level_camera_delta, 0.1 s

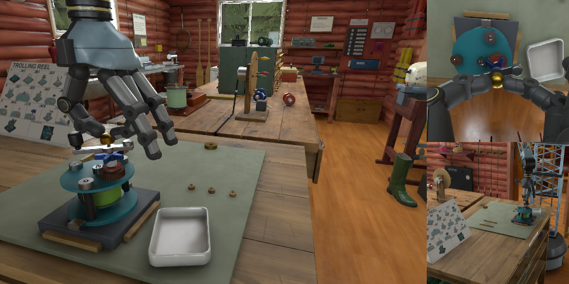R -176 145 407, 0 100 1, 96 0 -27, 14, tips 0 -21 159, 30 100 174, 0 17 160, -30 100 174. Camera 1223, 0 35 93, 100 -1 0

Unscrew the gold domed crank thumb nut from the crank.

R500501499500500500486t500512493i500497501m500483491r500497502
